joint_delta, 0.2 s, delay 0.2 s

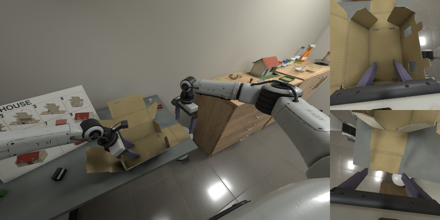R joints 83 44 -93 75 -92 83 -66, 536 -302 47, -4 -1 -100, 99 14 -4, 125. L joints 91 25 -116 92 -84 41 -12, 485 9 18, 10 -40 -91, -97 -23 0, 60. Torso joints 360. Base. Camera 148 -30 540, 72 -28 -64, -36 -93 0

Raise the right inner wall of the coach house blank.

R484495497487494484493500 L492495496491497498498501 B500500500
